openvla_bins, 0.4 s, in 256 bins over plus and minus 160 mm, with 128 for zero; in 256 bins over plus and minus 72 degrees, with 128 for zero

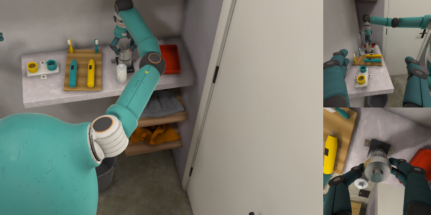R -159 -249 1743, -6 60 80, 84 -40 37, 49, tips 0 -34 145, 12 33 146, -12 33 146. L -621 -211 1536, 98 -2 18, 11 83 -54, 126, tips 0 75 145, 12 -74 147, -12 -74 147. Base. Camera 1357, 6 -60 -80

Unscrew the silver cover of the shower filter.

128 128 128 133 85 70 100 128 99 138 128 151 134 128 151 134 128 128 128 128 128 128 255 128 128 128 128 128 128 128 128 128 128 128 128
